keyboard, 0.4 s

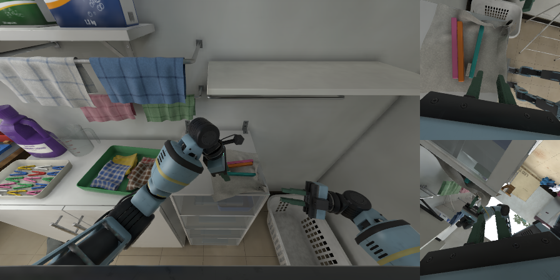R 267 483 231, -98 4 18, -9 74 -66, 22. L 61 441 293, 38 93 -2, -4 0 -100, 30. Base. Head 0 43. Camera 1396, 0 68 73, 100 0 0

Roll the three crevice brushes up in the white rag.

L> d33 f20 w32
